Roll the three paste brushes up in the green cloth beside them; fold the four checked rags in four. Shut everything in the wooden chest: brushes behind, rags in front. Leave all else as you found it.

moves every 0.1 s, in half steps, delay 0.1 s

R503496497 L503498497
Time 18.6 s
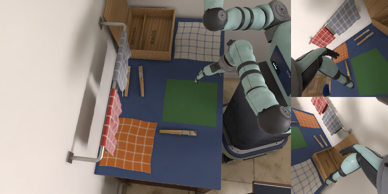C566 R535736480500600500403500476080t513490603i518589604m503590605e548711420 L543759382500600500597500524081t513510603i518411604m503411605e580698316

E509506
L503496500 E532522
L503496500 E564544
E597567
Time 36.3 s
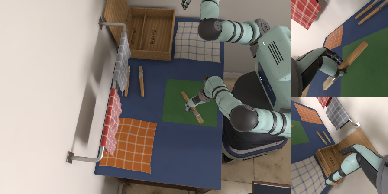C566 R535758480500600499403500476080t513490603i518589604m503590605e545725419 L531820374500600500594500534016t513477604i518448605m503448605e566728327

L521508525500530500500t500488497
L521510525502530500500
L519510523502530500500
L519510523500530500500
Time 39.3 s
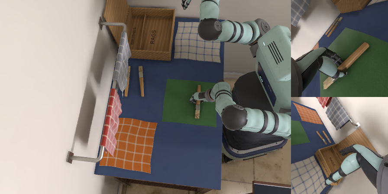C566 R535758480500600499403500476080t513490603i518589604m503590605e545725419 L539836386499600500599501486025t512481605i518444605m503443606e561738331

hold
Lm500499500
hold
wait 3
L502492499
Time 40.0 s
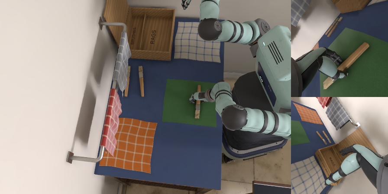C566 R535758480500600499403500476080t513490603i518589604m503590605e545725419 L539836386499600500599501486032t513483605i518439605m503438606e561738331

L502484499
L502472499
L502462499
L503460497
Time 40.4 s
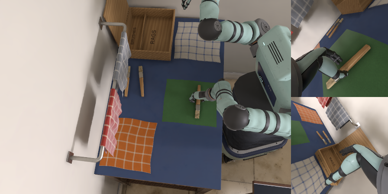C566 R535758480500600499403500476080t513490603i518589604m503590605e545725419 L539830386499600500599501486032t513483605i518439605m503438606e563734330

L500460490
L500464473
L500470457
L497478442
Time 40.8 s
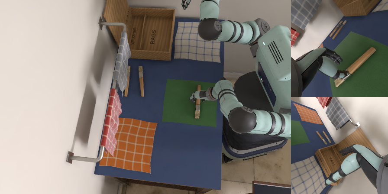C566 R535759480500600499403500476080t513490603i518589604m503590605e545725419 L539823381499600500599501486032t513483605i518439605m503438606e566728323

L497484432
L499484426
L497484425
L497486425
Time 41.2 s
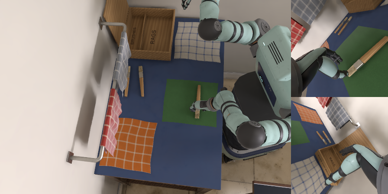C566 R535758479500600499403500476080t513490603i518589604m503590605e545725419 L538820365499600500599501486032t513483605i518439605m503438606e571725308

L499486426
L497484425
L497484425
L496484427500500500500
